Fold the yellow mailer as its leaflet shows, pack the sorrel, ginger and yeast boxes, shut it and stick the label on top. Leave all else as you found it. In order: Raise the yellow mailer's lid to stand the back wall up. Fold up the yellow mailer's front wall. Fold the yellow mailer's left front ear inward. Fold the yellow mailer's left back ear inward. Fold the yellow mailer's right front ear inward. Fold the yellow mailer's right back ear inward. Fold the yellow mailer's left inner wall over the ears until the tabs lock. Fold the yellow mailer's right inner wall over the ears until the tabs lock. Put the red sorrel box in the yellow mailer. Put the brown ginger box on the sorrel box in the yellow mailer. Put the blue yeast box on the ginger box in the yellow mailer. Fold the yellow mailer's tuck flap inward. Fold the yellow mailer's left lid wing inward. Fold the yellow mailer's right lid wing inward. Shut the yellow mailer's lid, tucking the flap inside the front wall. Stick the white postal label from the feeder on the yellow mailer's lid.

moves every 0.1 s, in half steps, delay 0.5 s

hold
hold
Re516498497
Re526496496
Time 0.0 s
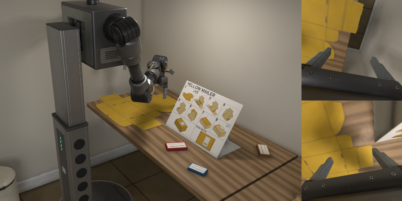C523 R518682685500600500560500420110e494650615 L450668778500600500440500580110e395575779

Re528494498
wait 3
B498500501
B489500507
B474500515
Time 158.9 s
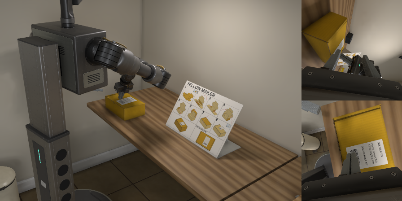C523 R457691695475591534581500559016e519628629 L428679715598518505517402512060e314627727

R550480392
R534490425
R514496471
hold
hold
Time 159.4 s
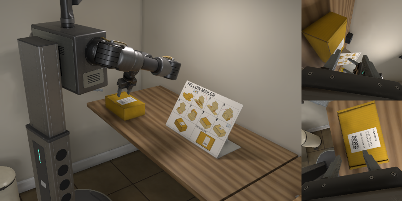C523 R465681679475590535581499559060e534616618 L428679715598518505517402512060e314627727

hold
R502500498
hold
hold
hold
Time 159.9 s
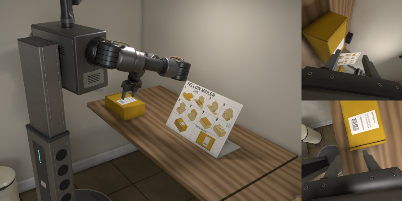C523 R471679666475591534581500559060e539615610 L428679715598518505517402512060e314627727

hold
hold
hold
hold
hold
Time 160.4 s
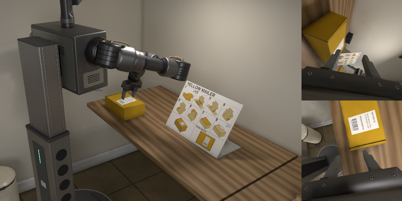C523 R471679666475591534581500559060e539615610 L428679715598518505517402512060e314627727

hold
hold
hold
hold
hold
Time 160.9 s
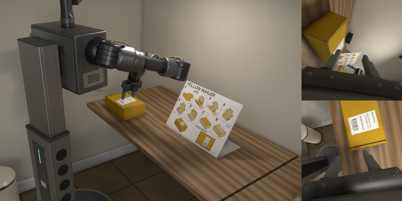C523 R471679666475591534581500559060e539615610 L428679715598518505517402512060e314627727

hold
hold
hold
hold
hold
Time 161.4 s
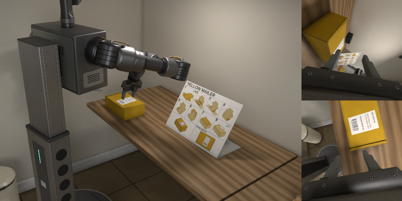C523 R471679666475591534581500559060e539615610 L428679715598518505517402512060e314627727

done
